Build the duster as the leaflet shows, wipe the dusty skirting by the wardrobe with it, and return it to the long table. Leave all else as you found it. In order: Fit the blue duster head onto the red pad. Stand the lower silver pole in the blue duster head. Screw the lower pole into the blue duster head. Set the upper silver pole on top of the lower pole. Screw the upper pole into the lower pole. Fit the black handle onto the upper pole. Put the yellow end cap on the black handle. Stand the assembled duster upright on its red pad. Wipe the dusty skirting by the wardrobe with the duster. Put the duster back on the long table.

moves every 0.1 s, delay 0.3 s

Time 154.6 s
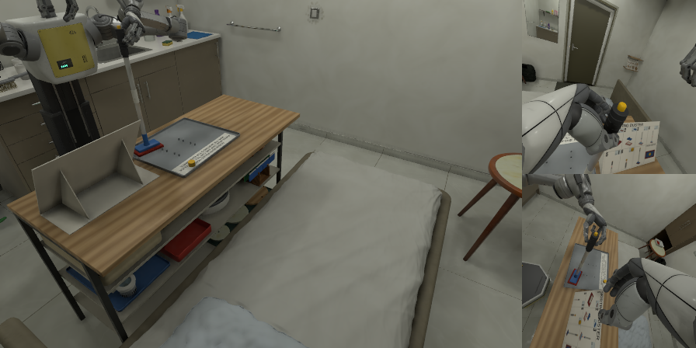C536 R331541531479597485580526554034t514526634i525575636m506576635r489576631e241512526 L357573587459561432415500552028t515471633i526427635m506427635r489454560e384583709

L502495506t498511501i500490500m500489500e499493507
L505490511i500493500m500493500r500501507e498490514
L510491514500499500500t500501500i499500500m501500500r500501506e498494515
Re504501502 L514500513500497500500t500501500i500499500m500499500r500501505e497502514
L518513506500495500500t500501500m500499500r500501503
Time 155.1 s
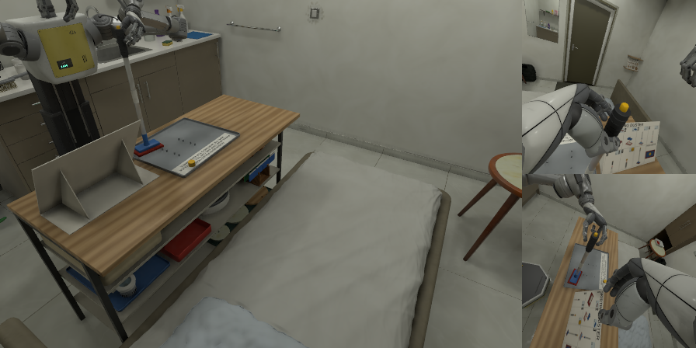C536 R332541531479597485580526554034t514526634i525575636m506576635r489576631e240511526 L358571588459561432415500552047t513480634i526418636m506417635r489456565e383581713

L521529497501493500500
L522544490501491500500i500499500r500500501
L522547487501490499500
L522548487501490499500
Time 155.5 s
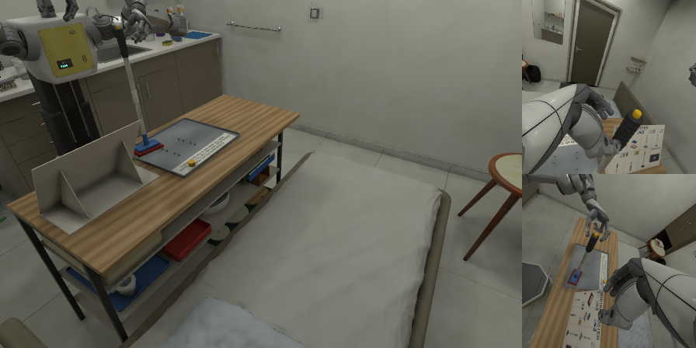C536 R331541531479597485580526554034t514526634i525575636m506576635r489576631e240511526 L365574592462561430412500548050t513482634i526416636m507416635r489457570e383585717

L522548487501490500500
L522548487501490500500e494535487
L522549487501490499500e493534487
L522549487501490499500e491535486
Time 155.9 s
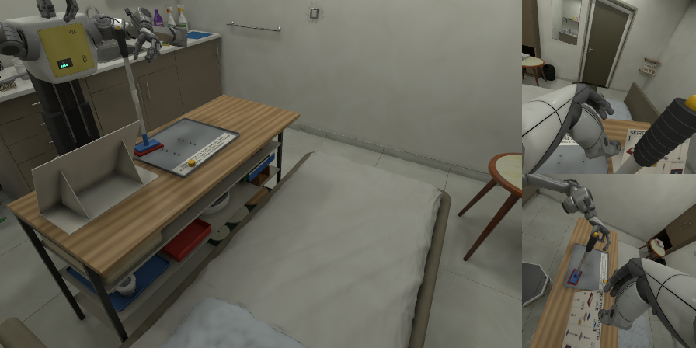C536 R332541531479597485580526554034t514526634i525575636m506576635r489576631e240511526 L376594586472562427406499535051t513483634i526416636m507415635r489457571e381600712

L522549487501490500500e490535484
L522548487500490500500e489532484
L522548487500489499500
L522548487501489499500
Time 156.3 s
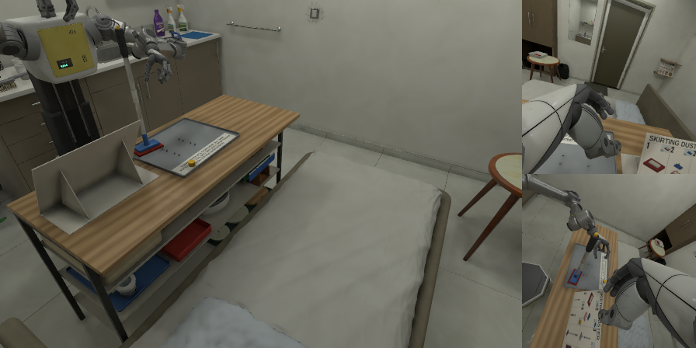C536 R332541531479597485580526554034t514526634i525575636m506576635r489576631e240511526 L386615580483564425402499522051t513483634i526416636m507415635r489457571e378614707

L522548486501490500500
L523548486501490500500e486525478
L523549486501489499500e486523477
L522548486500489499500e484523475
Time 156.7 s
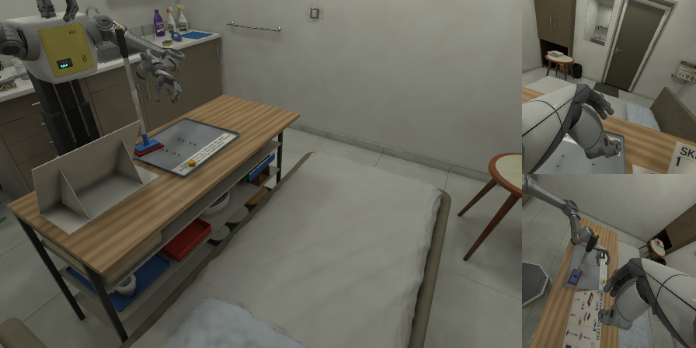C536 R332541531479597485580526554034t514526634i525575636m506576635r489576631e240511526 L396635574494565424400499507051t513483634i526416636m507415635r489457571e372627699

L521548486500490500500e482523472
L521548486501490500500e482520469
L520548485501490499500e481517466
L516544486500490499500e482514466
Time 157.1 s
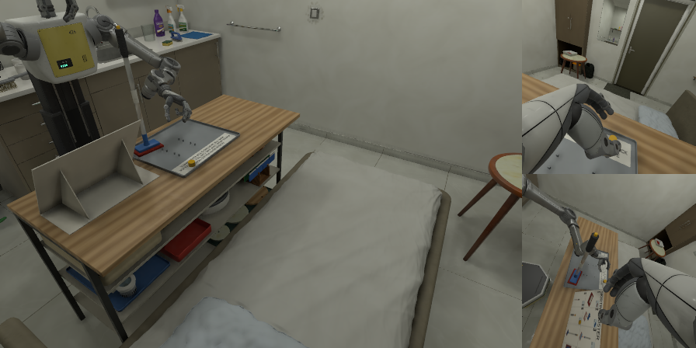C536 R332541531479597485580526554034t514526634i525575636m506576635r489576631e240511526 L406657568505566425400499493051t513483634i526416636m507415635r489457571e365637690

L512535489500492500500
L508523493500494500500
L504510497
L501503500
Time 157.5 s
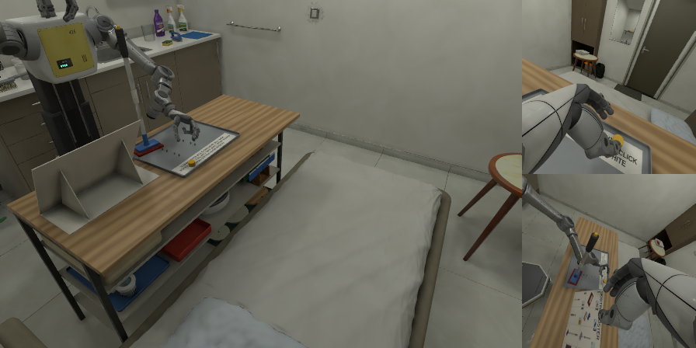C536 R331541531479597485580526554034t514526634i525575636m506576635r489576631e240511526 L414676561515567427402500480051t513483634i526416636m507415635r489457571e358643677

hold
L500499501
hold
hold
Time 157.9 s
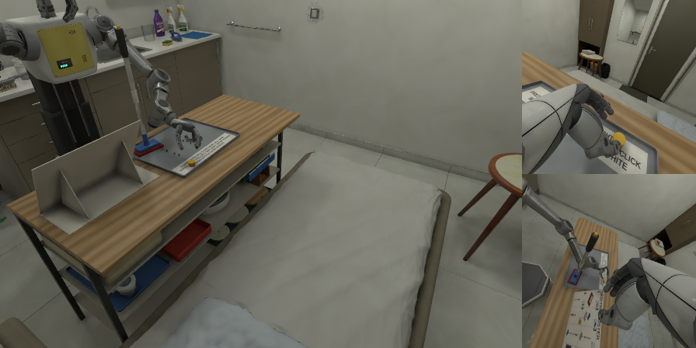C536 R331541531479597485580526554034t514526634i525575636m506576635r489576631e240511526 L416681559517567428403500477051t513483634i526416636m507415635r489457571e356644674

hold
hold
L500499501
L501499501
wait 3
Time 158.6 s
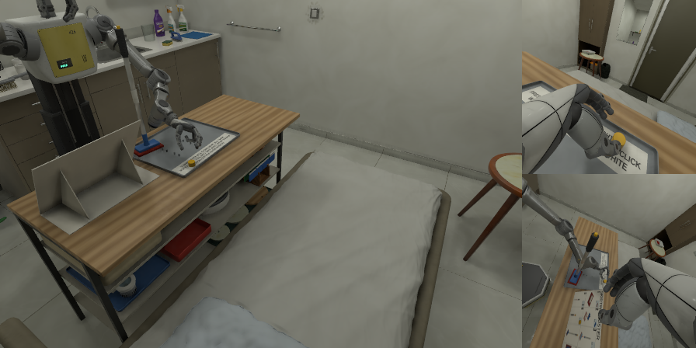C536 R331541531479597485580526554034t514526634i525575636m506576635r489576631e240511526 L416681559518567428403500476051t513483634i526416636m507415635r489457571e356644674

L499502500
L500507497
L501513493
L502518490
L502521489
